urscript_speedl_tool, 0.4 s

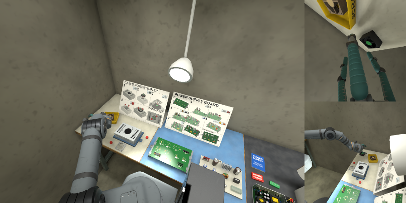R -462 807 699, -59 60 54, 44 80 -40, 88. Base. Camera 886, 0 65 76, 100 0 0

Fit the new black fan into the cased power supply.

speedl(in_tool([-0.044, 0.008, 0.007, 0.03, -0.16, -0.12]), a=5)
rq_move(79)
set_base([0.000, 0.000, 0.000])
